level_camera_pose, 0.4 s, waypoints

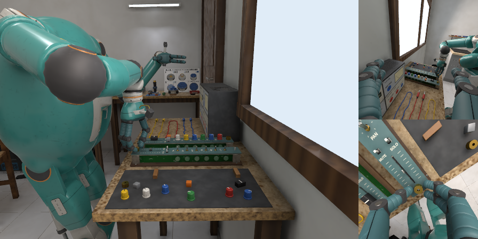R -143 254 660, 1 100 0, -58 0 -81, 20, tips 0 -19 145, 12 18 147, -12 18 147. L -48 -26 1102, 28 7 -96, -96 -4 -28, 126, tips 0 75 145, 12 -74 147, -12 -74 147. Base. Camera 314, 0 25 97, 100 2 0
R464563415501600500442500419020t500500500i500500500m500500500 L488494526528507404404496472126t500500500i500500500m500500500 B500500500

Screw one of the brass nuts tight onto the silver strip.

R464564415501600500532499405021t500501500i500501500 L488493525
